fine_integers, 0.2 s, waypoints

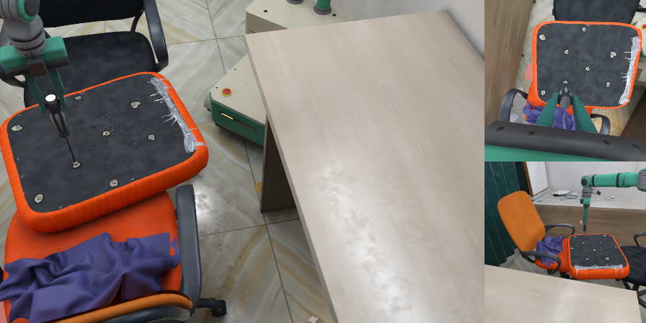R 863 -33 867, 4 0 -100, -82 58 -3, 35. Camera 1284 775 1684, -51 -33 -79, -55 83 1
86255,-3338,86722,-14304,27584,-291,3474

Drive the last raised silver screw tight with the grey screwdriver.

85996,-3315,87322,-21952,22057,-447,2562
